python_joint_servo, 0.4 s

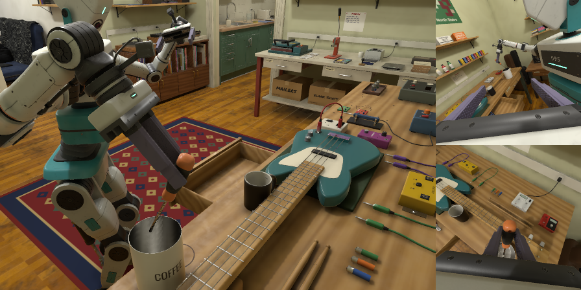R joints 78 95 -42 71 -97 90 -7, 395 -729 414, 55 -18 -82, -31 -95 0, 32. L joints 55 38 -10 103 -53 89 -46, 390 109 500, -14 -97 -21, -95 19 -24, 128. Torso joints 370. Camera 403 -1170 696, 11 88 -46, 99 -13 -1
right.servo_j([1.365, 1.659, -0.731, 1.246, -1.693, 1.563, -0.130])
right.gripper.move(0.032)
left.servo_j([0.952, 0.667, -0.178, 1.802, -0.924, 1.547, -0.810])
left.gripper.move(0.128)
torso.move(0.370)

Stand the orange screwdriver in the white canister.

right.servo_j([1.293, 1.895, -1.064, 1.460, -1.457, 1.201, -0.096])
right.gripper.move(0.000)
left.servo_j([0.952, 0.667, -0.177, 1.803, -0.924, 1.546, -0.810])
